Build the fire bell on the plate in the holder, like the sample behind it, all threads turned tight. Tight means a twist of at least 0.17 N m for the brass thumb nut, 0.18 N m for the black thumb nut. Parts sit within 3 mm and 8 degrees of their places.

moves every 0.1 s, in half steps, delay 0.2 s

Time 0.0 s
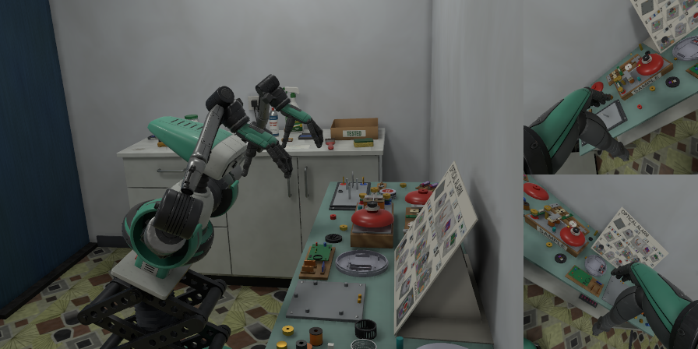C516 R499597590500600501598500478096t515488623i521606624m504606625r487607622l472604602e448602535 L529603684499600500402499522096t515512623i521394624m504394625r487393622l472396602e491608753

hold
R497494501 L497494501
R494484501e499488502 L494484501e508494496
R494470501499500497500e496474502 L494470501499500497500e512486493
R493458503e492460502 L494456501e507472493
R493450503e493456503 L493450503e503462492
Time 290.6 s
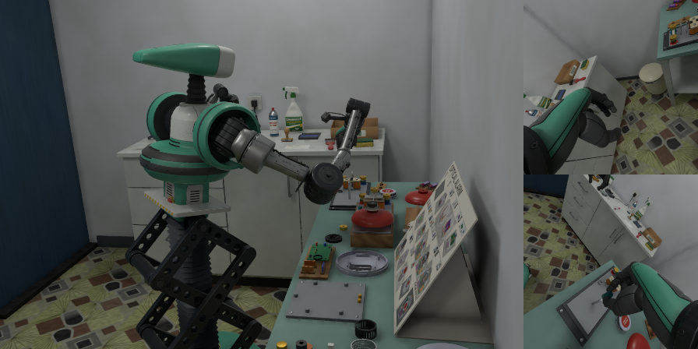C516 R566621706497600503477496597001t515537624i516560625m507545563r490543556l478542551e540614622 L483617801499600500410499457030t515476625i524431626m506431625r490459566l479461559e401624777

R502518573504466498500
R502534562502472497500
R502558544501484498500t503512496
R501576532
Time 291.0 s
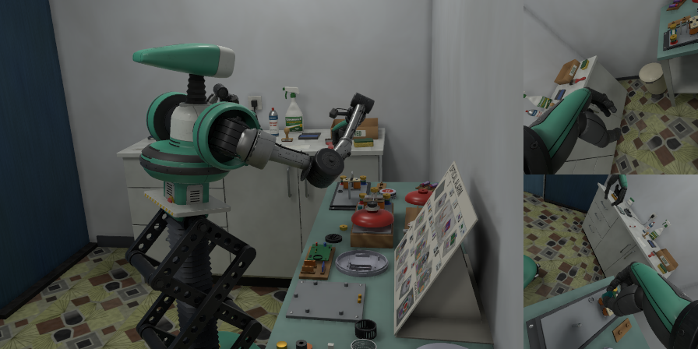C516 R566622721497600503455496589001t515537624i516560625m507545563r490543556l478542551e541610636 L483617801499600500410499457030t515476625i524431626m506431625r490459566l479461559e401624777

R502590516
R501590506
R501584498
R498572499
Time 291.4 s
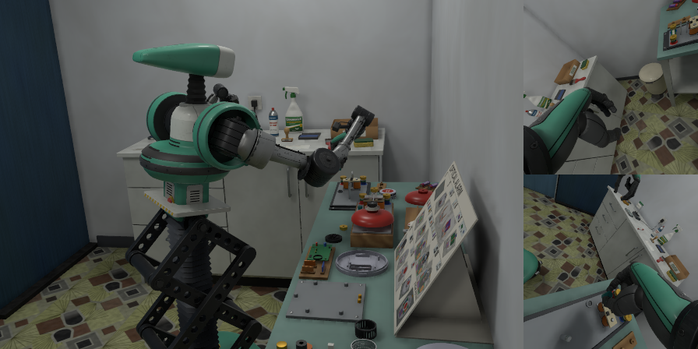C516 R567639728497600503449496586001t517536624i516560625m507545563r490543556l478542551e538614642 L483617801499600500410499457030t515476625i524431626m506431625r490459566l479461559e401624777

R500542500
R500516500
hold
hold
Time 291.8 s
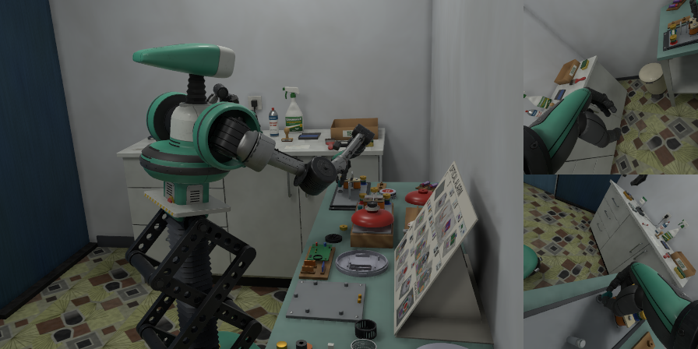C516 R566651728497600503449496586001t517536624i516560625m507545563r490543556l478542551e536618641 L483617801499600500410499457030t515476625i524431626m506431625r490459566l479461559e401624777

hold
hold
R500506500
R500512500
R500514500t500513496
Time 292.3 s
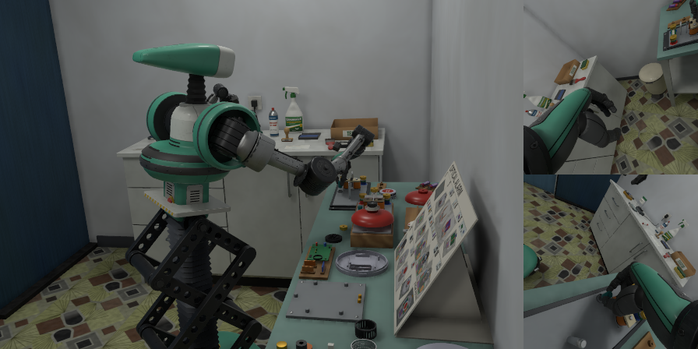C516 R566651728497600503449496586001t517536624i516560625m507545563r490543556l478542551e536618641 L483617801499600500410499457030t515476625i524431626m506431625r490459566l479461559e401624777

R500512500
R498510499
R498510499
R500510500
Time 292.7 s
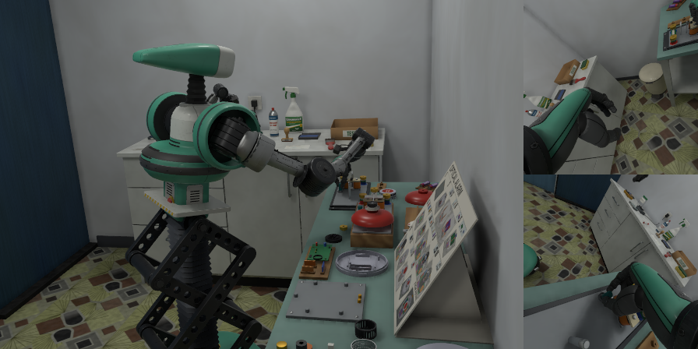C516 R566654728497600504449496586001t516537624i516560625m507545563r490543556l478542551e535619641 L483617801499600500410499457030t515476625i524431626m506431625r490459566l479461559e401624777

hold
hold
R500502500
R500496500
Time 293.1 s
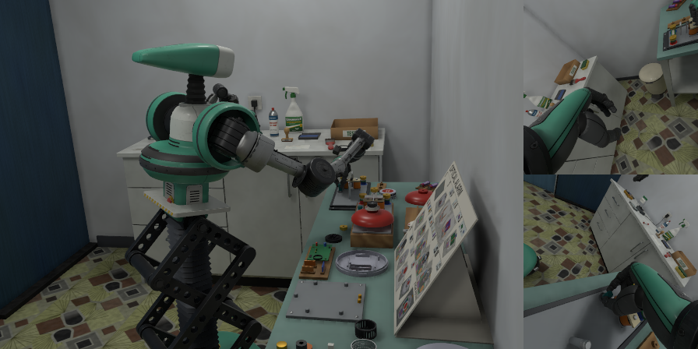C516 R566654728497600504449495586001t516537624i516560625m507545563r490543556l478542551e535619641 L483617801499600500409499457030t515476625i524431626m506431625r490459566l479461559e401624777

hold
R499500502
hold
R497502501
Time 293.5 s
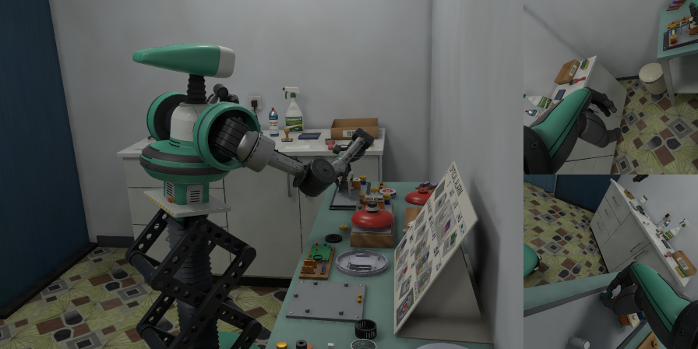C516 R566654728497600503449496586001t516537624i516560625m507545563r490543556l478542551e535619641 L483617801499600500410499457030t515476625i524431626m506431625r490459566l479461559e401624777

R497502498
R498502496
R501502496
R502502497
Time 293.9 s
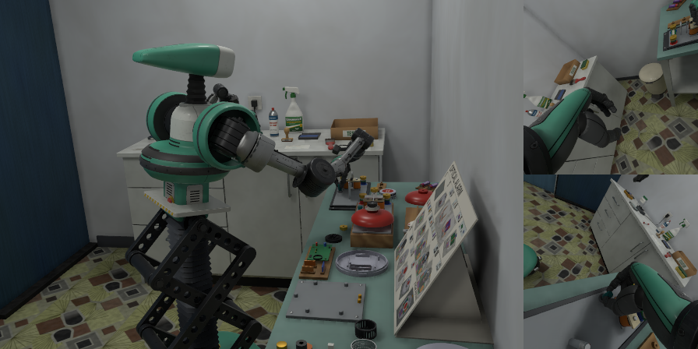C516 R566654728497600504449496586001t515537624i516560625m507545563r490543556l478542551e535619641 L483617801499600500410499457030t515476625i524431626m506431625r490459566l479461559e401624777

R502502497
R504502498
hold
R504498501
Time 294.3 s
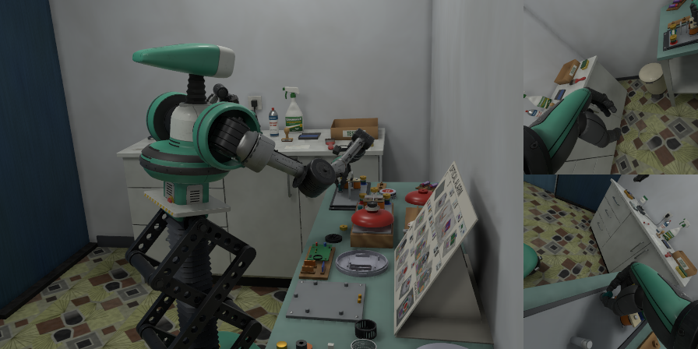C516 R566654728497600503449496586001t515537624i516560625m507545563r490543556l478542551e535619641 L483617801499600500410499457030t515476625i524431626m506431625r490459566l479461559e401624777

R503498502
hold
R501500503
R499500504
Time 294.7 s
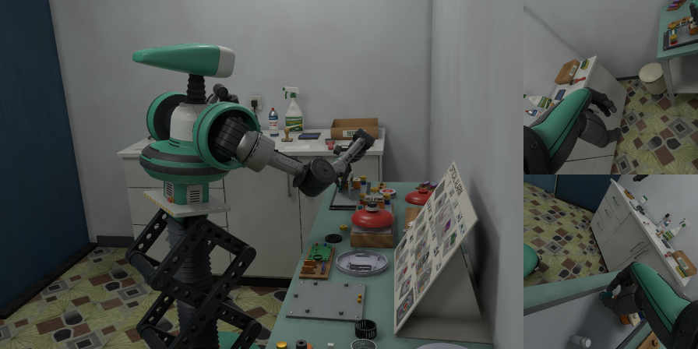C516 R567654728497600503449496586001t516537624i516560625m507545563r490543556l478542551e535619641 L483617801499600500410499457030t515476625i524431626m506431625r490459566l479461559e401624777

R498500503
R496500502
R498500499
R499502497
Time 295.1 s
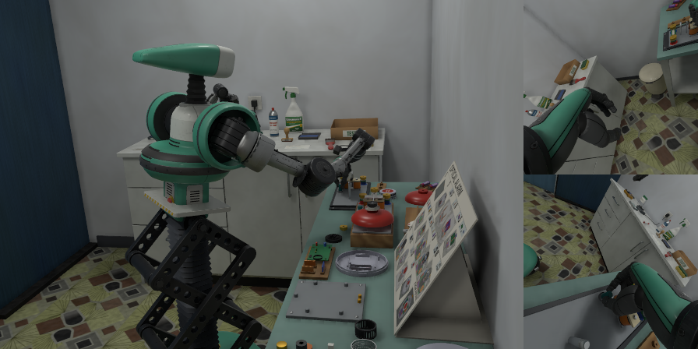C516 R567654728497600503449496586001t516536624i516560625m507545563r490543556l478542551e535619641 L483617801499600500409499457030t515476625i524431626m506431625r490459566l479461559e401624777

hold
R500504500
R500504500
hold
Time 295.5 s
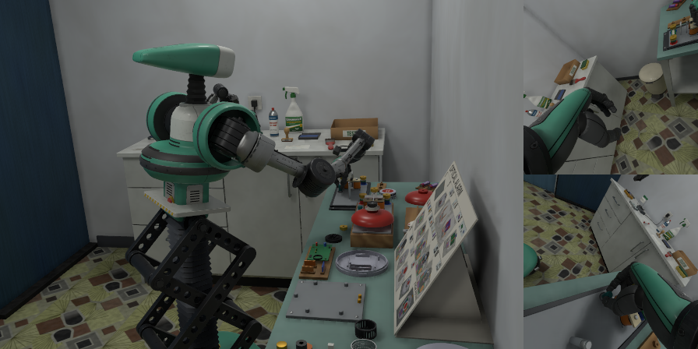C516 R566655728497600503449496586001t516536624i516560625m507545563r490543556l478542551e535619641 L483617801499600500410499457030t515476625i524431626m506431625r490459566l479461559e401624777

hold
hold
hold
R500502500t501510497i501490497
Rt500503499i500497499
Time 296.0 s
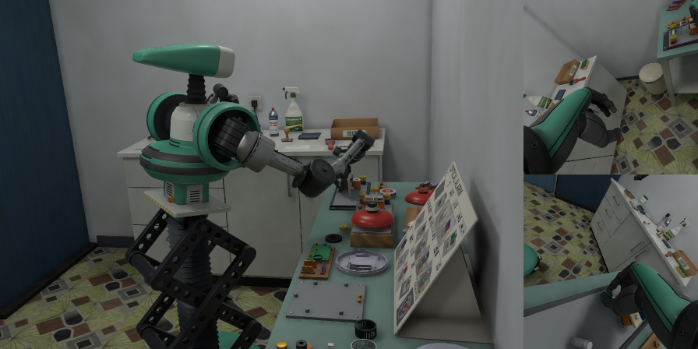C516 R566655728497600503449496586001t516536624i516560625m507545563r490543556l478542551e535619641 L483617801499600500410499457030t515476625i524431626m506431625r490459566l479461559e401624777

Rt500499500i500501500
Rt500499500i500501500
Rt500498500i500502500
Rt500498500i500502500
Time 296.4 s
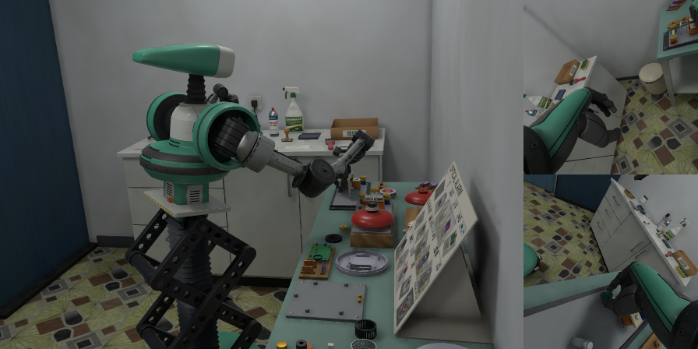C516 R566655728497600503449496586003t516535624i516561625m507545563r490543556l478542551e535619641 L483617801499600500410499457030t515476625i524431626m506431625r490459566l479461559e401624777

Rt500498500
Rt500497500m500500502r500499502l500499502
Rt500497500m500498504r500498504
Rm500497505r500497505l500498505
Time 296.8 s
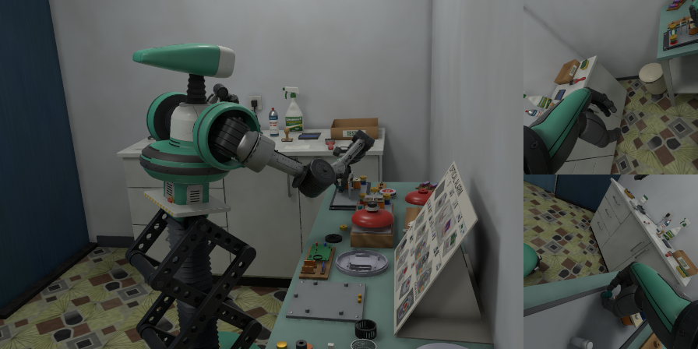C516 R567656728497600503449496586006t515533624i516563625m507545563r490543556l478541551e535619641 L483617801499600500410499457030t515476625i524431626m506431625r490459566l479461559e401624777

Rm500500505r500499506l500499503
Rm500500504r500500504
Rr500501503l501500502
Rm500500502r500500502
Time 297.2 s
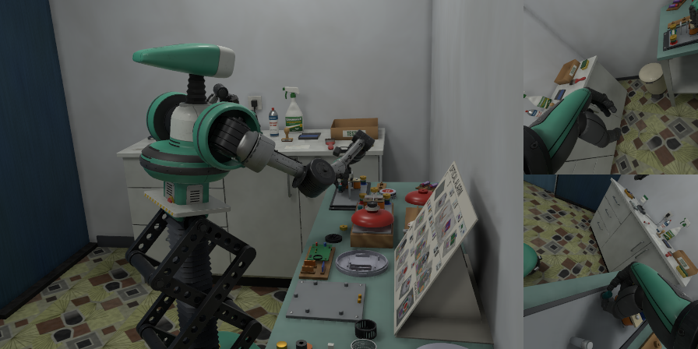C516 R566656728497600503449496586008t515530624i516564625m507543569r490541563l478540556e535619641 L483617801499600500410499457030t515476625i524431626m506431625r490459566l479461559e401624777

Rm500500502r500500502
R501494498l500500502
R501470498m499500502r500499501
R503442495t499498500i499502500m499500502
R513420480500506500500
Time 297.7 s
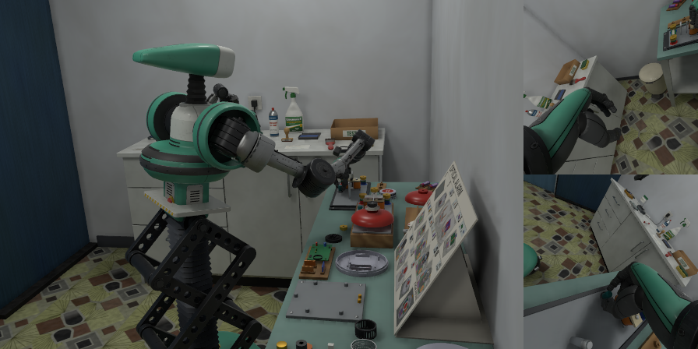C516 R567654728497600503449496586008t515530624i516564625m507543572r490541565l478539559e535619641 L483617801499600500410499457030t515476625i524431626m506431625r490459566l479461559e401624777

R528416461497516501500t500498500
R545438436494534498500
R558464421491548499500
R564486411491552499500e507496421
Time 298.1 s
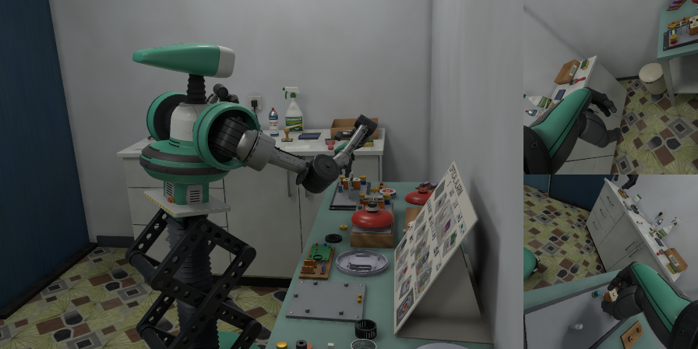C516 R572638721498600502459498591011t515528624i515565625m506543574r490540566l478539559e539615636 L483617801499600500410499457030t515476625i524431626m506431625r490459566l479461559e401624777

R565494409491552499500
R565500409491550499500
R564500411491550499500
R563500409492550497500
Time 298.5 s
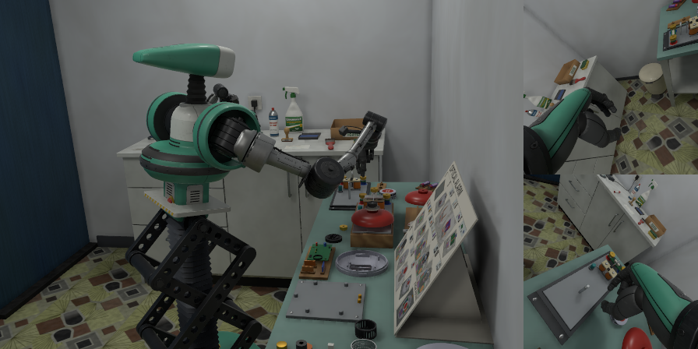C516 R584637705499600497491503600011t515528624i515565625m506543574r490540566l478539559e540614623 L483617801499600500410499457030t515476625i524431626m506431625r490459566l479461559e401625777

R560500406492550497500
R557500403489550498500
R554498401489552498500
R548500400491552496500
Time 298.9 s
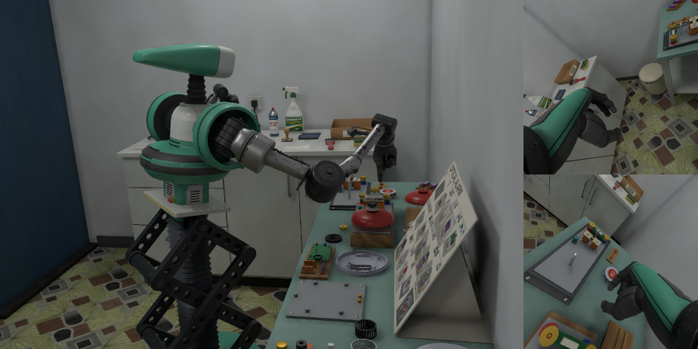C516 R598637683498600491531509595011t515528624i515565625m506543574r490540566l478539559e538613608 L483617801499600500410499457030t515476625i524431626m506431625r490459566l479461559e401624777

R544500397492550494500
R540500397492550494500
R536498395491550492500
R530500393489550491500
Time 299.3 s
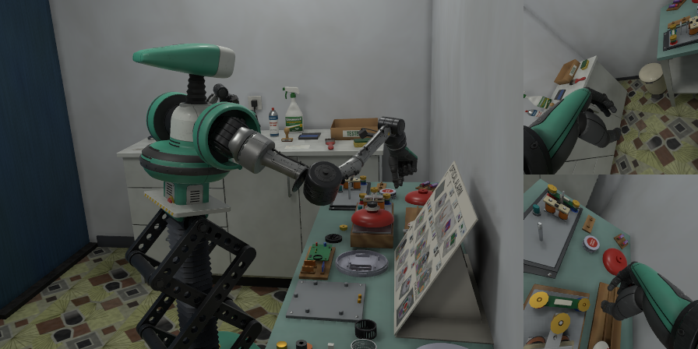C516 R606637665497599486559513580011t515528624i515565625m506543574r490540566l478539559e536611600 L483617801499600500410499457030t515476625i524431626m506431625r490459566l479461559e401624777

R528500393491550489500
R523500393491550489500
R520500391491548489500
R516498388489548491500e474466452
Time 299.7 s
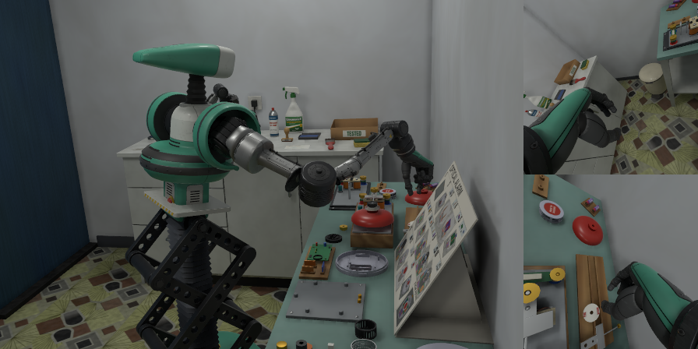C516 R613636640498598481587511549011t515528624i515565625m506543574r490540566l478539559e530606586 L483617801499600500410499457030t515476625i524431626m506431625r490459566l479461559e401624777

R515500390489548491500
R515498390489550491500
R514502392491548489500
R515510395491548489500
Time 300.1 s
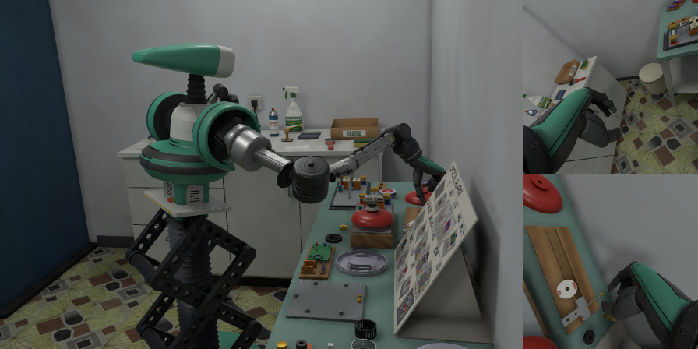C516 R617636620498597475598507520011t515528624i515565625m506543574r490540566l478539559e526601579 L483617801499600500410499457030t515476625i524431626m506431625r490459566l479461559e401624777

R513522405491546492500
R509540436493530496500
R504550469
R500536493
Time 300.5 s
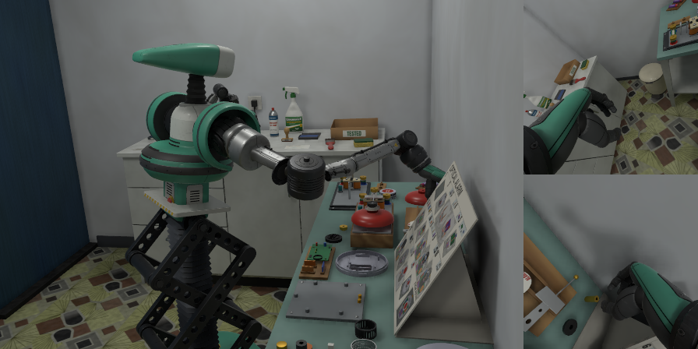C516 R620640598495595471599501486011t515528624i515566625m506543574r490540566l478539559e523598574 L483617801499600500410499457030t515476625i524431626m506431625r490459566l479461559e401624777

hold
R499500502
hold
R500502500
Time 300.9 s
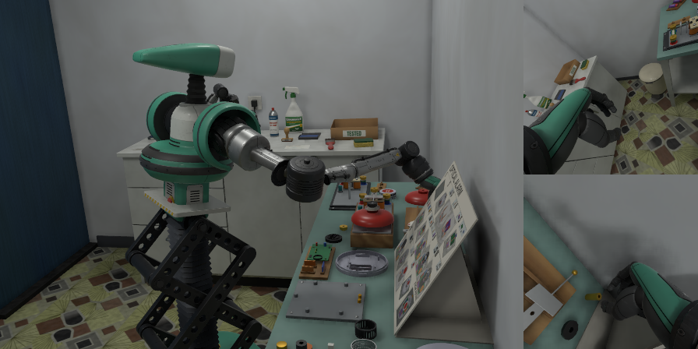C516 R620645597495595470599500486011t515528624i515566625m506543574r490540566l478539559e523599574 L483617801499600500410499457030t515476625i524431626m506431625r490459566l479461559e401624777

R499516502501500498500
R499530502
R499536502
R500532500
R500526500
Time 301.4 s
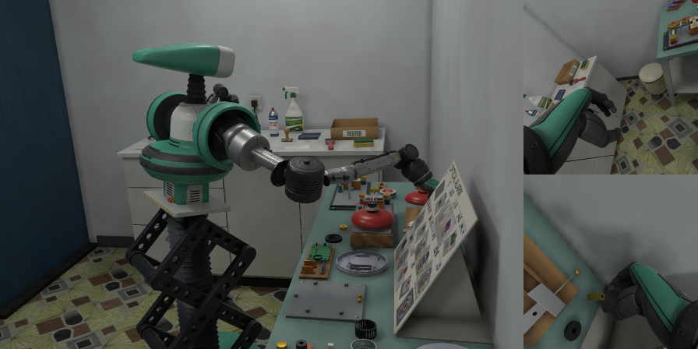C516 R620649597496595470599500486011t515528624i515566625m506543574r490540566l478539559e522600574 L483617801499600500410499457030t515476625i524431626m506431625r490459566l479461559e401624777

R500518500
R498510499
hold
hold
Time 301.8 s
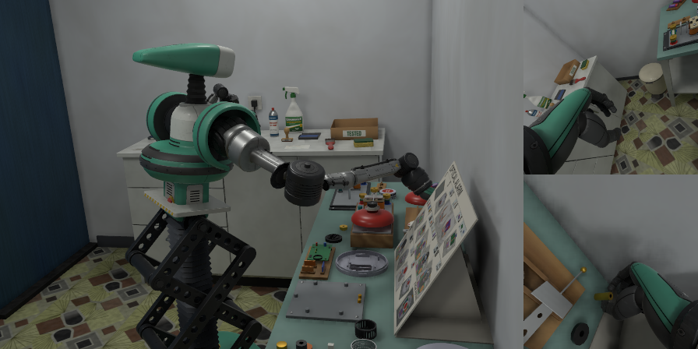C516 R620653597496595470599500486011t515528624i515566625m506543574r490540566l478539559e522602575 L483617801499600500410499457030t515476625i524431626m506431625r490459566l479461559e401624777

Rt500504500i500497500
Rt500506500i501495500
hold
Rt500505500i501495500
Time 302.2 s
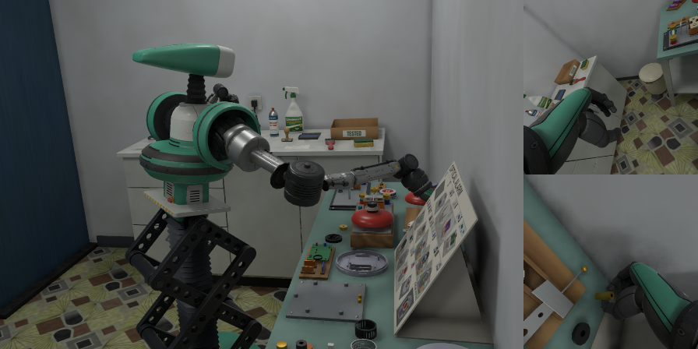C516 R619654597496595470599500486007t515531625i515563625m506543574r490540566l478539559e522602575 L483617801499600500410499457030t515476625i524431626m506431625r490459566l479461559e401624777

Rt500501500i500495500
Rt500503499i500497499
Rt501509497i501492497m500500498r500501498l501500499
Rt502515495i502488495m500500497r500500497l501500497
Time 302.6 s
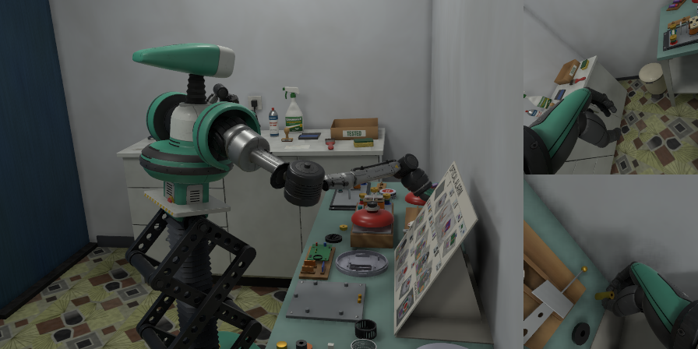C516 R619654597496595470599500486004t515533625i516560626m506543574r490540566l478539559e522602575 L483617801499600500410499457030t515476625i524431626m506431625r490459566l479461559e401624777

Rt501515495r500500497
Ri502487495m500500497r500500497
Rm500500497r500500497l500500498
Rm500500497r500500497l500500498
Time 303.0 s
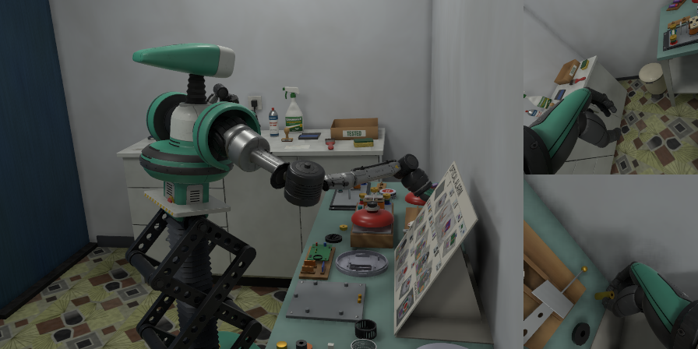C516 R619654597496595470599500486002t515535624i516559625m506543571r490540563l479539556e522602575 L483617801499600500410499457030t515476625i524431626m506431625r490459566l479461559e401624777

Rm500500497r500500497l500501498
hold
Rm500500497r500501497l500501498
hold
Rm500500497l500501498
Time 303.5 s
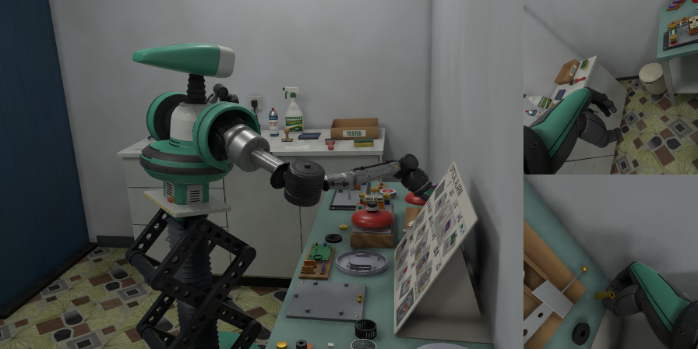C516 R619654597496595470599500486002t515535624i516559625m506544566r490541558l479541553e522602575 L483617801499600500410499457030t515476625i524431626m506431625r490459566l479461559e401624777

R500494500m500501498r499501499
R501470503
R501444510
R498434539500494500500m500501499r500502499
R497440573500490500500
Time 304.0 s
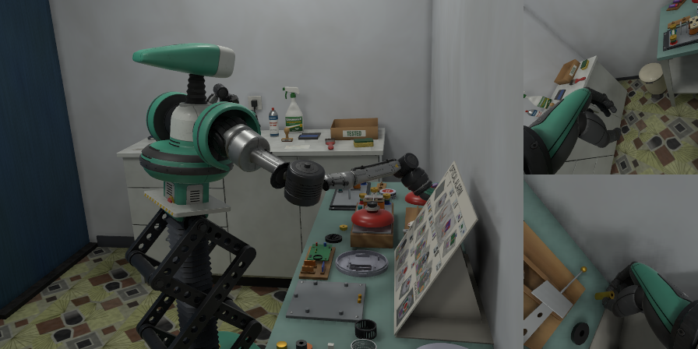C516 R620652597496595470599500486002t515535624i516559625m506544564r490541557l478542551e522601575 L483617801499600500410499457030t515476625i524431626m506431625r490459566l479461559e401624777

R497460599502486501500
R496480610502484501500
R496490615500484500500
R496490615501484498500
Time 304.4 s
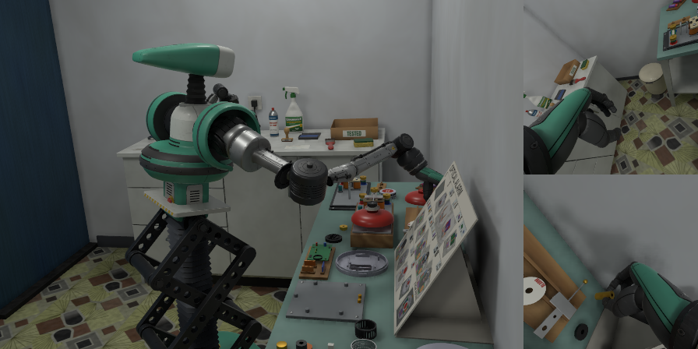C516 R619641610498596471600500492003t515535624i516559625m506545563r490543556l478542551e526603579 L483617801499600500410499457030t515476625i524431626m506431625r490459566l479461559e400624777

R496490615503484499500e530522556
R494490614503484499500e529516560
R491492614500484500500
R490490613501482498500
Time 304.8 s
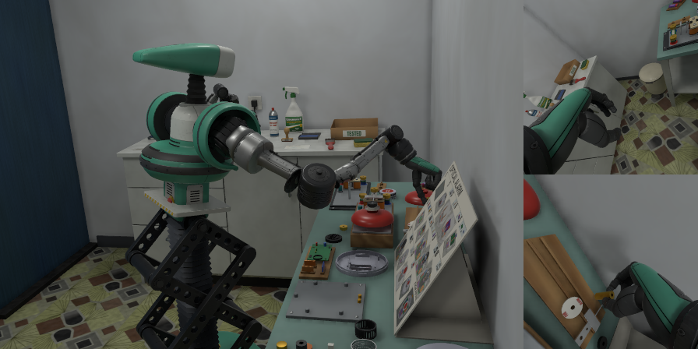C516 R618639636501596471600500504003t515535624i516559625m506545563r490543556l478542551e533610593 L483617801499600500410499457030t515476625i524431626m506431625r490459566l479461559e401624777

R485492613503482499500
R481490612503484499500
R476490612500484500500
R474490612500484500500
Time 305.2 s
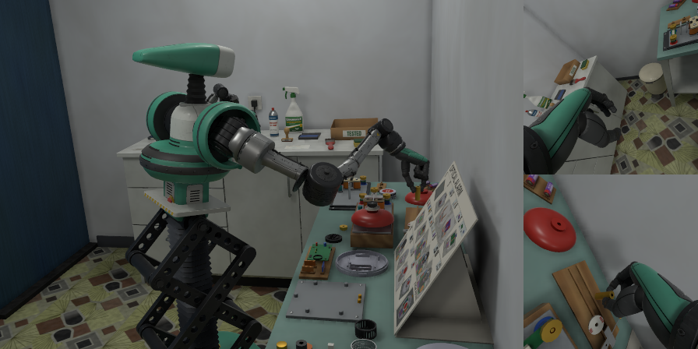C516 R616637657505596472599500515003t515535624i516559625m506545563r490543556l478542551e536612603 L483617801499600500410499457030t515476625i524431626m506431625r490459566l479461559e400624777

R469490612501482498500
R463492610501482498500
R461492606501484498500e508496563
R458490607500484500500
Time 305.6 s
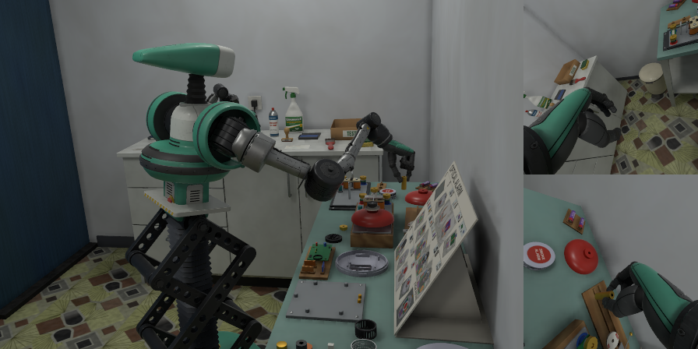C516 R611636680508596473596499526003t515535624i516559625m506545563r490543556l478542551e539614618 L483617801499600500410499457030t515476625i524431626m506431625r490459566l479461559e400624777

R455490604500484500500
R450490604500482500500
R447490602499484497500
R445490600499484497500
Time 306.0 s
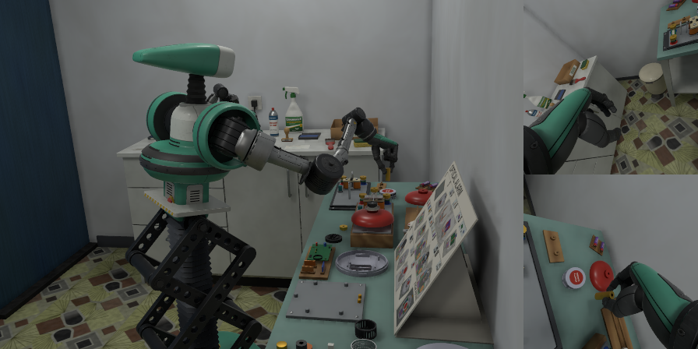C516 R601634704512596474592499539003t515535624i516559625m506545563r490543556l478542551e540613635 L483617801499600500410499457030t515476625i524431626m506431625r490459566l479461559e401624777

R445492600500484500500
R447490602500482500500
R447490602500484500500e484478571
R447492597501484498500e482478567
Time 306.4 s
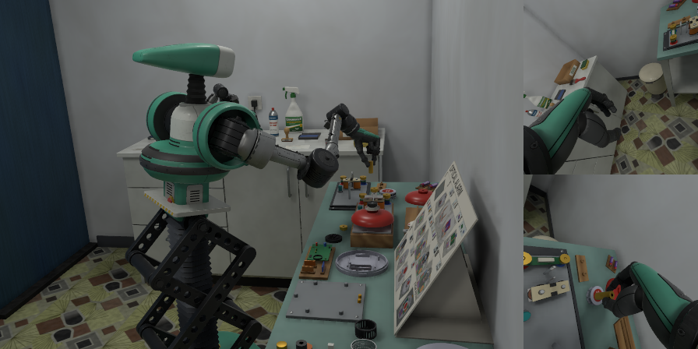C516 R592632722515596475588499548003t515535624i516559625m506545563r490543556l478542551e538612646 L483617801499600500410499457030t515476625i524431626m506431625r490459566l479461559e401624777

R459506573501488498500e482488548
R473522544501492498500
R489518519
R497508505
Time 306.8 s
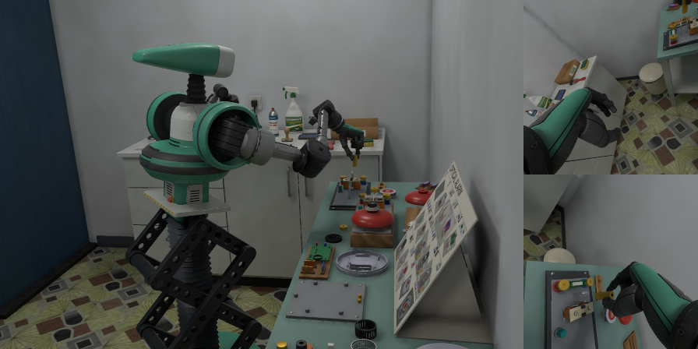C516 R581632743518595476582499557003t515535624i516559625m506545563r490543556l478542551e533608660 L483617801499600500410499457030t515476625i524431626m506431625r490459566l479461559e400624777

R500500500
hold
R500500500499500502500
R500506500
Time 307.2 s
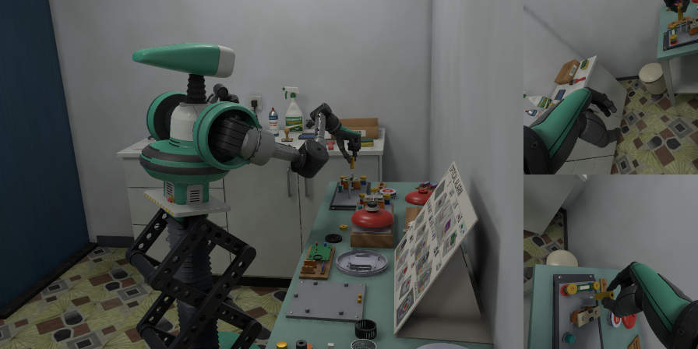C516 R580634744519596477581498558003t515535624i516559625m506545563r490543556l478542551e533609660 L483617801499600500410499457030t515476625i524431626m506431625r490459566l479461559e400624777

R500512500497500501500
R501514498497500501500
R501512498
R500510500
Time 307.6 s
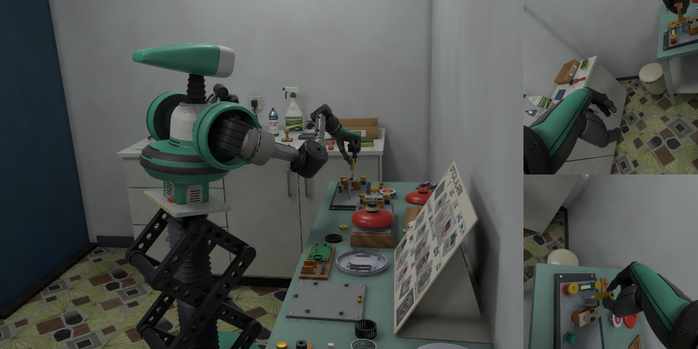C516 R580636744518595476581500558003t515535624i516559625m506545563r490543556l478542551e533609661 L483617801499600500410499457030t515476625i524431626m506431625r490459566l479461559e400624777

R500510500
R500506500
hold
hold
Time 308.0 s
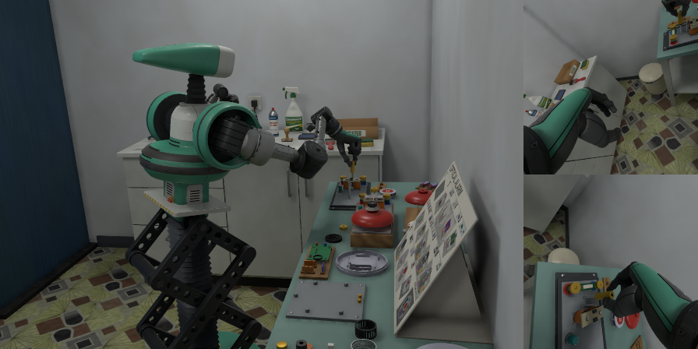C516 R581638744518595475581500558003t515535624i516559625m506545563r490543556l478542551e532610661 L483617801499600500410499457030t515476625i524431626m506431625r490459566l479461559e400624777

R498514499
R498528499
R500536500
R502534501
R500536500
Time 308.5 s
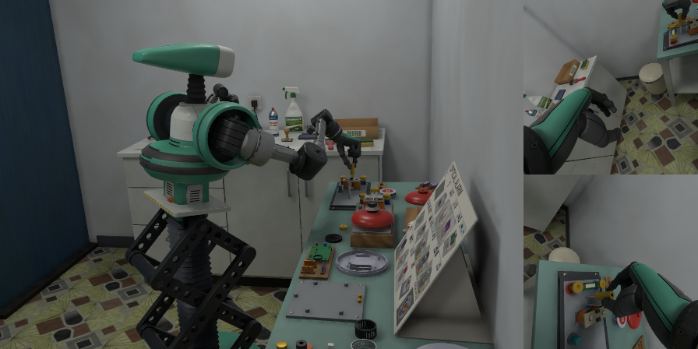C516 R580642744518595475581500558003t515535624i516559625m506545563r490543556l478542551e531612660 L483617801499600500410499457030t515476625i524431626m506431625r490459566l479461559e400624777

R500536500
R500530500
R500524500t500511497i501490497
R500512500t500504499i500497499
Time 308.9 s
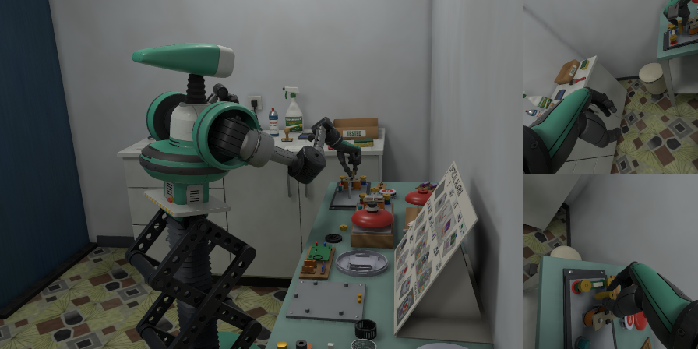C516 R581649744518595475581500558003t515534624i516559625m506545563r490543556l478542551e530614660 L483617801499600500410499457030t515476625i524431626m506431625r490459566l479461559e400624777

Rt500499500i500501500
R500500500t500499500i500501500
Rt500498500i500502500
Rt500498500i500502500
